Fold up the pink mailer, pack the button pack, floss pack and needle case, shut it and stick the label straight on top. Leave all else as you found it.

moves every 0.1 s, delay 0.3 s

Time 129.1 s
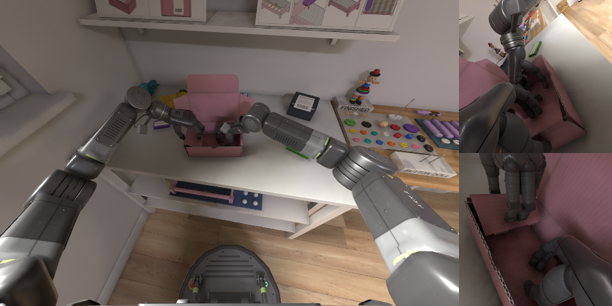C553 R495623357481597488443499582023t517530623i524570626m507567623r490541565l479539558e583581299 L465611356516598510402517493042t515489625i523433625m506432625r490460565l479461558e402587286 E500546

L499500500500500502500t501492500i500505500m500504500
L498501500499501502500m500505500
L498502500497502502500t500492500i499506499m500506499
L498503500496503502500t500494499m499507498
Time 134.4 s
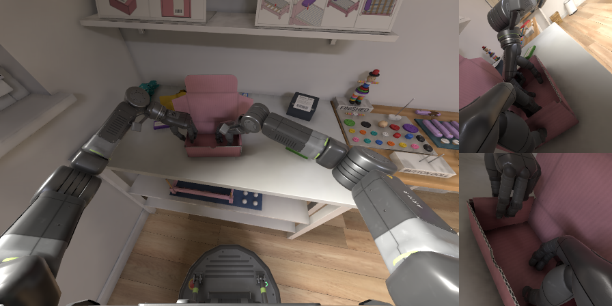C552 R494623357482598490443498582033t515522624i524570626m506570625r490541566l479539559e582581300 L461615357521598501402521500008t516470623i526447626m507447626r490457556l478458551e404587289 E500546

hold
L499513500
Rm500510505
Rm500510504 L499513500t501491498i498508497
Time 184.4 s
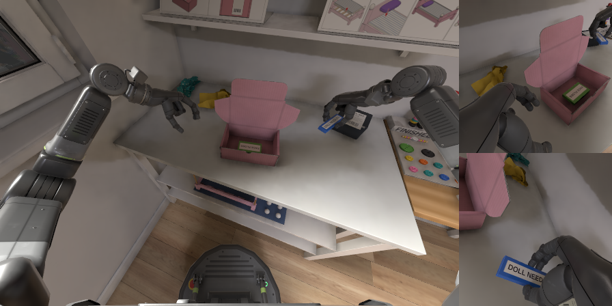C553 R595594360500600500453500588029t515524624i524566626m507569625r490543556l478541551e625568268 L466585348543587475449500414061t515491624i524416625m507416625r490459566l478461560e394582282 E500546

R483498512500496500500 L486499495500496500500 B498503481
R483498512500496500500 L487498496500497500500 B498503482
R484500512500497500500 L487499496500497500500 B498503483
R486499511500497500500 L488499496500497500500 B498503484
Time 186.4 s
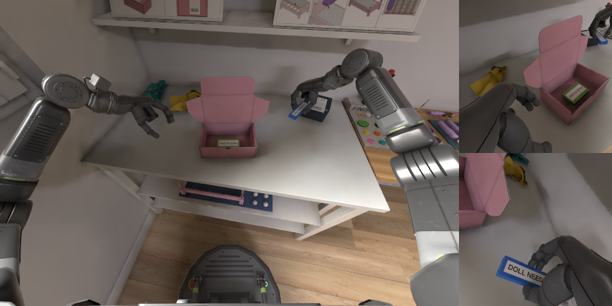C553 R571594379500600500438500578029t515524624i524566626m507569625r490543556l478541551e606569290 L447585342547587483466500406061t515491624i524416625m507416625r490459566l478461560e381580268 E500546

hold
hold
hold
R485500482500505500500
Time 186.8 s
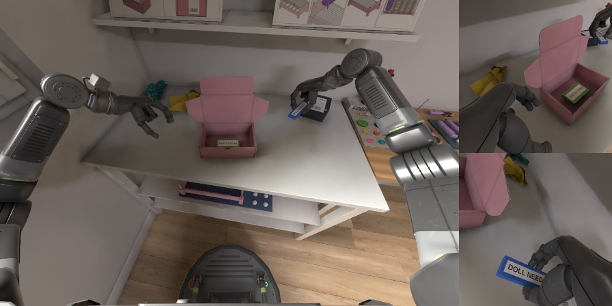C553 R571594379500600500437500578029t515524624i524566626m507569625r490543556l478541551e606569290 L446585342547587483466500406061t515491624i524416625m507416625r490459566l478461560e380580268 E500546

R469501466500511500500
R461502456500513500500
R461501457500513500500
R460502458500513500500
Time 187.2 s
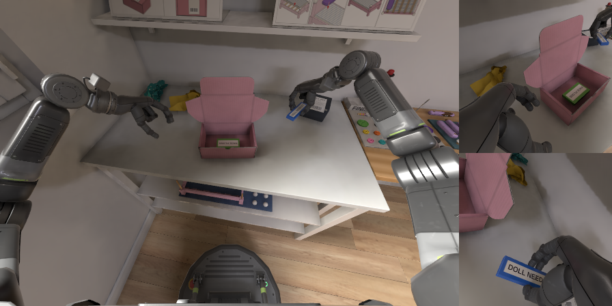C553 R567594375500600500441500581029t515524624i524566626m507569625r490543556l478541551e607570288 L446585342547587483466500406061t515491624i524416625m507416625r490459566l478461560e381580267 E500546

R460502462500513501500
R454501476499513501500
R447500490499513501500
R443498499499513500500
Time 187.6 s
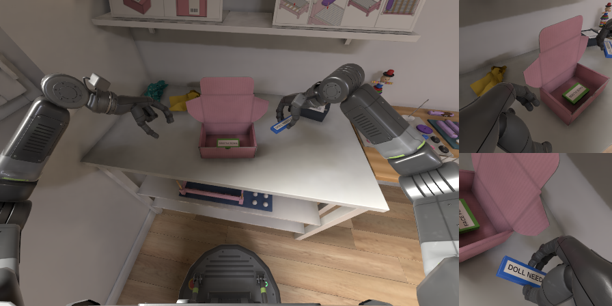C553 R551595358501600501458499591029t515524624i524566626m507569625r490543556l478541551e612574283 L446585342547587483466500406061t515491624i524416625m507416625r490459566l478461560e381580268 E500546

R443499500499513500500
R443498499500513500500e450498528
R445498499500513500500e449497525
R444498499500513500500e445496522
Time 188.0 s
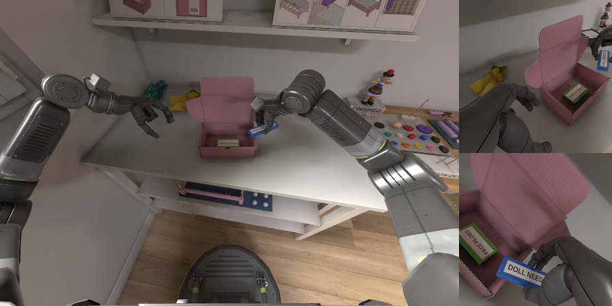C553 R529596354500600500476500597029t515524624i524566626m507569625r490543556l478541551e600577291 L446585342547587483466500406061t515491624i524416625m507416625r490459566l478461560e381580268 E500546

R448500499500512500500e446497517
R466498499501508500500
hold
R501499499
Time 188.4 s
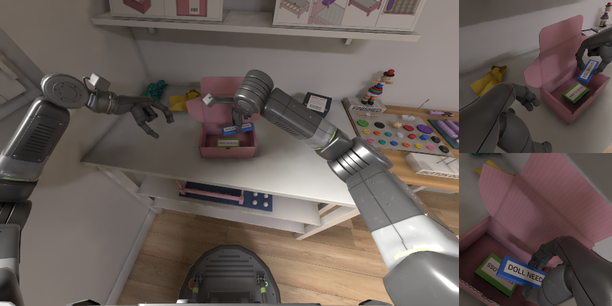C553 R506596354500600499494501600029t515524624i524566626m507569625r490543556l478541551e579577301 L446585342547587483466500406061t515491624i524416625m507416625r490459566l478461560e381580268 E500546

hold
hold
hold
R501499499
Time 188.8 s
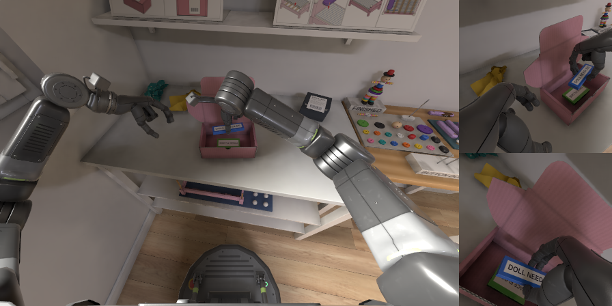C553 R500596354500600500499500600029t515524624i524566626m507569625r490543556l478541551e570576304 L447585342547587483466500406061t515491624i524416625m507416625r490459566l478461560e381580268 E500546

R502499499
R503500499
hold
hold
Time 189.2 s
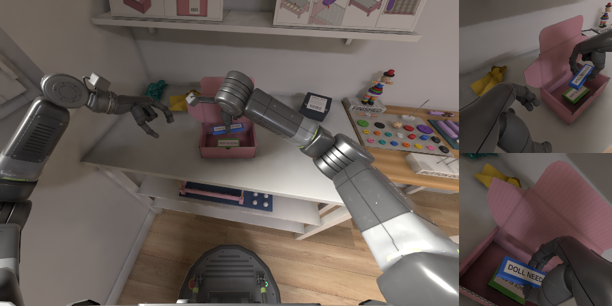C553 R500596354500600500499500600029t515524624i524566626m507569625r490543556l478541551e570576304 L447585342547586483466500406061t515491624i524416625m507416625r490459566l478461560e381580268 E500546

hold
R500520501
R500539503500499500500
R501541502
R501527501
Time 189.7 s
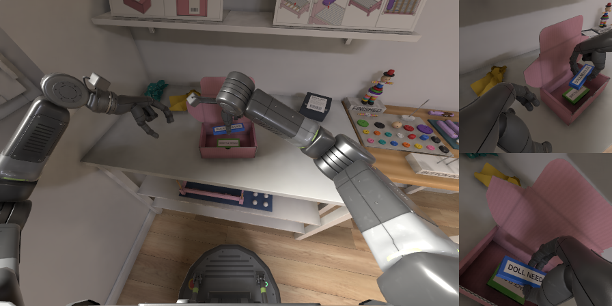C553 R500596354500600500499500600029t515524624i524566626m507569625r490543556l478541551e570576303 L447585342547587483466500406061t515491624i524416625m507416625r490459566l478461560e381580268 E500546

R501521500
R501518499
R501510499
hold
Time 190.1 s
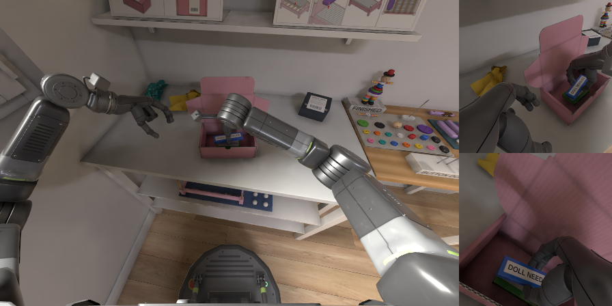C553 R500610355500600500498500600029t515524624i524566626m507569625r490543556l478541551e571583300 L447585342547587483466500406061t515491624i524416625m507416625r490459566l478461560e381580268 E500546

hold
hold
hold
hold
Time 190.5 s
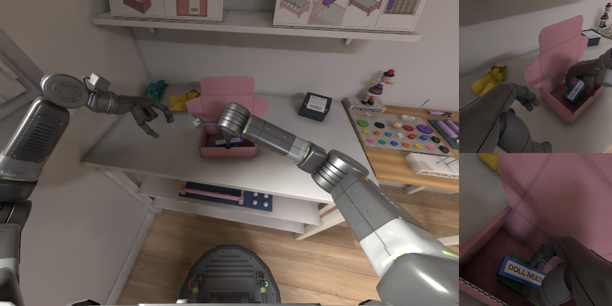C553 R500615355500600500498500600029t515524624i524566626m507569625r490543556l478541551e572586299 L447585342547587483466500406061t515491624i524416625m507416625r490459566l478461560e381580268 E500546

R502499499
hold
hold
R501498499
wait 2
Rt500504499i500498499m500498499
R501498499t501500500i500499500m500499500
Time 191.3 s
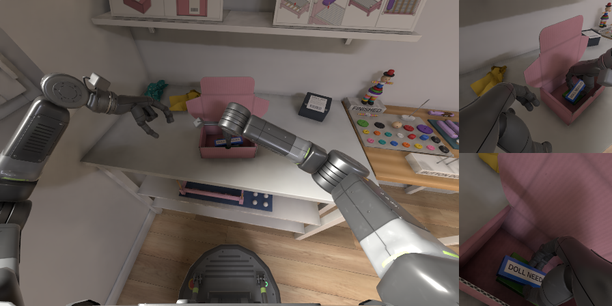C553 R500615355500600500498500600029t515524624i524566626m507569625r490543556l478541551e572586299 L447585342547587483466500406061t515491624i524416625m507416625r490459566l478461560e381580268 E500546

R501497499t500499500i500501500m500501500
R501493499t500499500i500502500m500502500e501494502
R501476497t500498500i500503500m500503500e500487506
R501457495501500500500t500497500i500503500m500503500e499480509
R500449494505500501500t500499500i500505500r500499502l500499501e499479509
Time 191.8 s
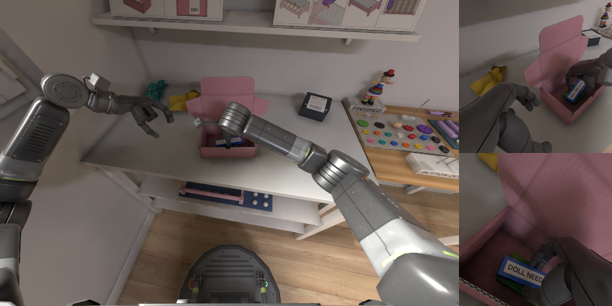C553 R500615355500600500498500600031t516522625i524567626m507569625r490543556l478541551e572586299 L447585342547587483466500406061t515491624i524416625m507416625r490459566l478461560e381580268 E500546

R500451494510500501500i500503500r500497503l501498505
R501454494514500500500r500498506l500499504
R501456495517500500500m500499500r500499504l500499503
R501457496518500500500l500500502
